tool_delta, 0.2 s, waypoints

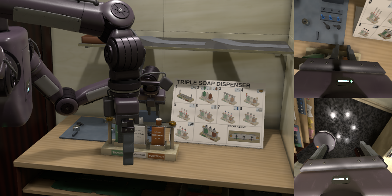R -46 353 837, 0 100 0, 16 0 -99, 110. L 31 555 1710, 8 88 47, 99 0 -15, 24. Base. Camera 721, 0 28 96, 100 -1 0

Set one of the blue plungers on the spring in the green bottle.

R500500500 L527480541505500490500 B500500500
